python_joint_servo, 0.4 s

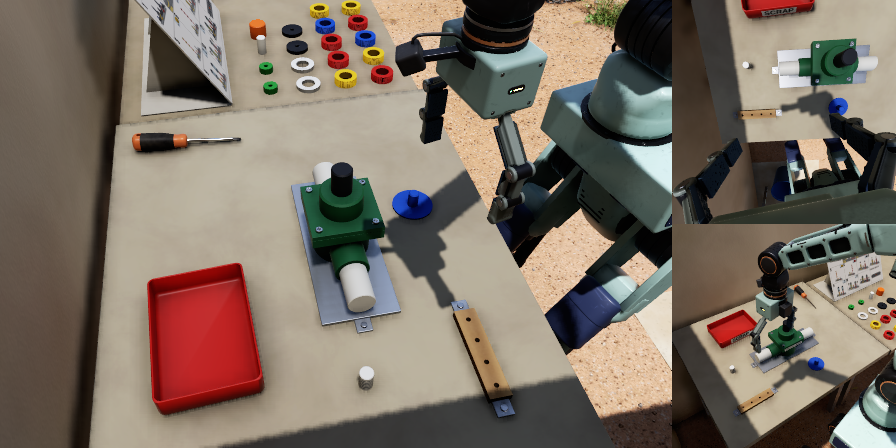R joints -1 5 13 115 -1 61 14, 406 83 255, 0 0 -100, 0 -100 0, 138. Torso joints 346. Base. Camera 745 478 717, -27 -62 -74, -92 40 1
arm.servo_j([-0.010, 0.082, 0.219, 2.004, -0.020, 1.058, 0.238])
arm.gripper.move(0.138)
torso.move(0.346)
base.move(0.000, 0.000, 0.000)

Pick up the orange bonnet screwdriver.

arm.servo_j([-0.012, 0.080, 0.220, 2.005, -0.021, 1.058, 0.242])
base.move(0.018, -0.033, 0.000)
